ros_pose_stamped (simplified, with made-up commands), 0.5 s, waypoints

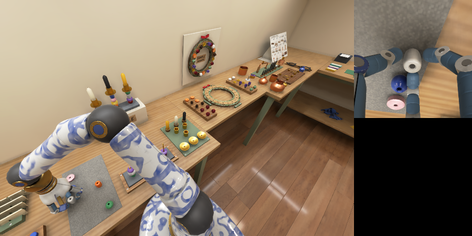R 425 353 29, 0 0 -100, 28 96 1, 32, tips 0 -24 147, 20 12 146, -21 12 146. Base. Camera 6 102 683, 58 -43 -69, -60 -80 0
pose: {position: {x: 0.4255, y: 0.3534, z: 0.0290}, orientation: {x: 0.142, y: 0.990, z: 0.003, w: 0.002}}
gripper: {position: 0.0316}
thumb: {thumb_x: 0.0000, thumb_y: -0.0241, thumb_z: 0.1468}
index: {index_x: 0.0203, index_y: 0.0117, index_z: 0.1463}
middle: {middle_x: -0.0207, middle_y: 0.0119, middle_z: 0.1463}
base: {forward: 0.0000, left: 0.0000, turn_left: 0.000}

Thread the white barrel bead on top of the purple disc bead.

pose: {position: {x: 0.4256, y: 0.3536, z: 0.0285}, orientation: {x: 0.142, y: 0.990, z: 0.003, w: 0.003}}
gripper: {position: 0.0207}
thumb: {thumb_x: 0.0000, thumb_y: -0.0169, thumb_z: 0.1469}
index: {index_x: 0.0162, index_y: 0.0097, index_z: 0.1462}
middle: {middle_x: -0.0167, middle_y: 0.0099, middle_z: 0.1463}
base: {forward: -0.0001, left: 0.0000, turn_left: 0.000}
